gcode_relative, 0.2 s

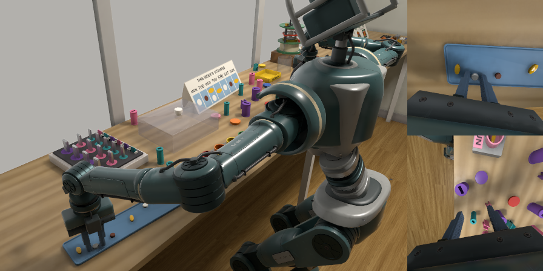R 301 -415 152, 0 0 -100, 94 34 0, 54. L 317 630 20, 1 -1 -100, -27 -96 0, 24. Base. Camera -292 900 685, 58 -65 -50, -74 -67 0

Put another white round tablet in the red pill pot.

T2 G91 G1 X0.6 Y-0.7 Z-0.3 A0.0 B0.0 C0.0 S10.1
